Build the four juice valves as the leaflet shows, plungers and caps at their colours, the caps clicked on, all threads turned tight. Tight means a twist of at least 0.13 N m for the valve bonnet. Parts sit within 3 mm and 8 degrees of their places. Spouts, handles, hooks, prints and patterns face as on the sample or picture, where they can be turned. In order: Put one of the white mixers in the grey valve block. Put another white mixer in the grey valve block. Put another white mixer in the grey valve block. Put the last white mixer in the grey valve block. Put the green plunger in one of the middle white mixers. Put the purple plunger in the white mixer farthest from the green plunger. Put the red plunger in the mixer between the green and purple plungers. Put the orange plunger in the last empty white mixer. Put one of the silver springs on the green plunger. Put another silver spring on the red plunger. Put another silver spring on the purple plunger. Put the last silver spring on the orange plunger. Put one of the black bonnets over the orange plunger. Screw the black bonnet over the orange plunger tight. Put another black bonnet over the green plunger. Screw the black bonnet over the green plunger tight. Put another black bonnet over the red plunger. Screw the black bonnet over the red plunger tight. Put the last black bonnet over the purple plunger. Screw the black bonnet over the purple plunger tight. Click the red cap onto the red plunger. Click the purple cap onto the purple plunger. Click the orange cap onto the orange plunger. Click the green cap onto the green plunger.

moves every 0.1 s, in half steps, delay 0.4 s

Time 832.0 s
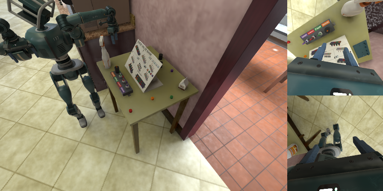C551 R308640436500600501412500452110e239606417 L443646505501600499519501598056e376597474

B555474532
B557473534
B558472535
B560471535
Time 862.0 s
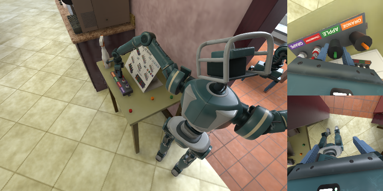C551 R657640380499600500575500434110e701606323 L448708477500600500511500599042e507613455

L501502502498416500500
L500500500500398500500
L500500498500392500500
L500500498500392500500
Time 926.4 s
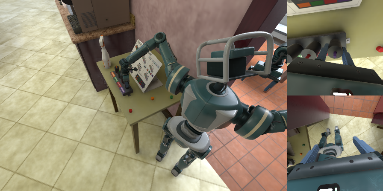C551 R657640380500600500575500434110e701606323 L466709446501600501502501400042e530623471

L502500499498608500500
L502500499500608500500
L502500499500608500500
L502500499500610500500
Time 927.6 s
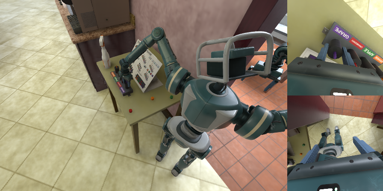C551 R657640380500600500575500434110e701606323 L466709446500600501431499572042e525612464

hold
L500500498500508500511
hold
hold
hold
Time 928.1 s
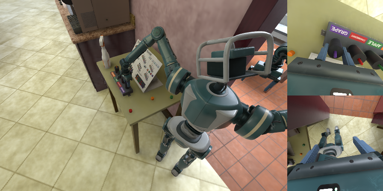C551 R657640380499600500575500434110e701606323 L466709446501600501444500583042e525611464

hold
hold
L500480500
L500456498500496500500
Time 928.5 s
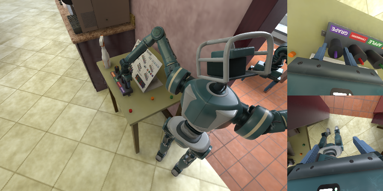C551 R657640380499600500575500434110e701606323 L466709445501600501446500584053e525611463

L497430487500488500500
L493418471500476500500
L486442447500452500500
L480476425500432500496
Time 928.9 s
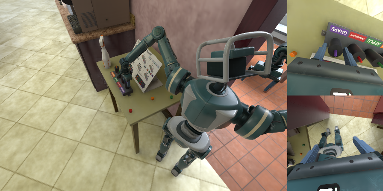C551 R657640381500600500575500434110e701606323 L466704445501600501446500584053e527609463

L479514410500420500500
L485538403500414500494
L499548403500410500500
L514550404500410500497
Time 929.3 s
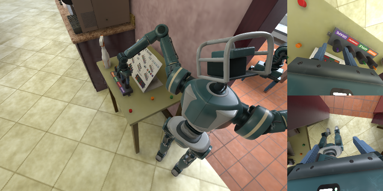C551 R657640380499600500575500434110e701606323 L464692436500600501425500567053e529607463

L529550408500412500500
L542548414498414500500
L548548421498420500500
L546548431500428500495
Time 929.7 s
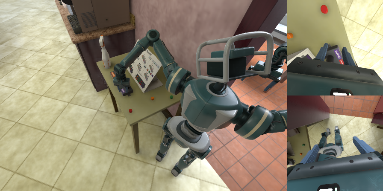C551 R657640380499600500575500434110e701606323 L462700416501600501400501506043e516615461

L533544450500450502500
L519536472498472500500
L509520488498488500500
hold
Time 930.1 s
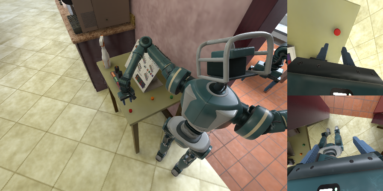C551 R657640380499600500575500434110e701606323 L472711397501600501416502445039e504624458

hold
hold
hold
hold
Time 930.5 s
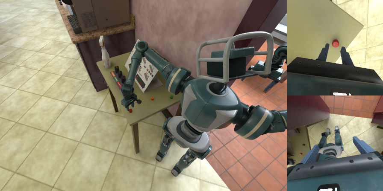C551 R657640380499600500575500434110e701606323 L475717392500600501429501430038e499631455

hold
L500518498
L501536496
L502542499
L500536500
L500522500
hold
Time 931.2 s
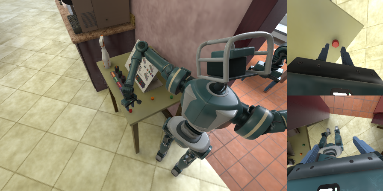C551 R657640380499600500575500434110e701606323 L475719392500600501428501430038e498632455

hold
L500498500500500500482
hold
L500500500
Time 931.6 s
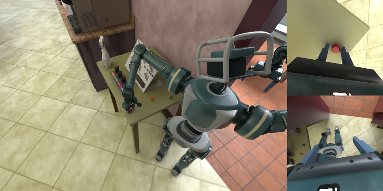C551 R657640380499600500575500434110e701606323 L475726392500600501428501430038e496636454

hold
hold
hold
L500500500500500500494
